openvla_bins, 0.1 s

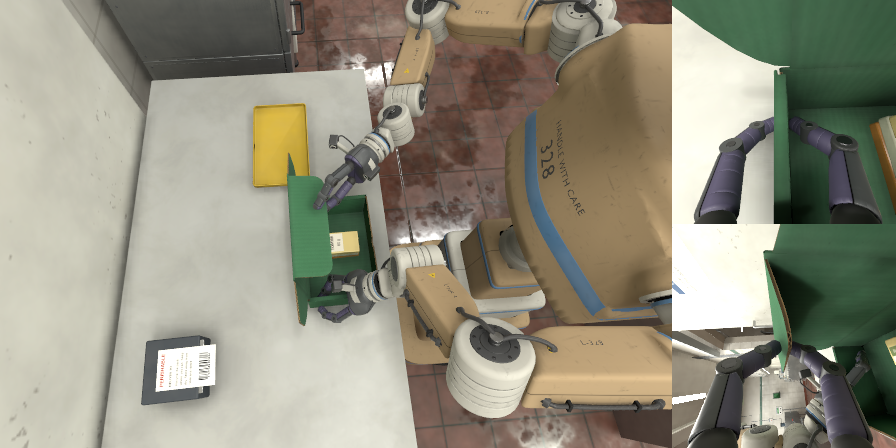R -30 -36 716, -66 72 -21, 10 37 93, 3, tips 0 -10 146, 0 9 147. L -29 179 837, -69 35 64, -11 -92 38, 9, tips 0 14 144, 0 -12 147. Base. Camera 867, 1 -38 -93

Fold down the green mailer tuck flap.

131 126 123 129 138 126 11 128 124 128 128 132 128 128 128 127 129 127 128 56 128 131 129 128 125 128 128 128 128
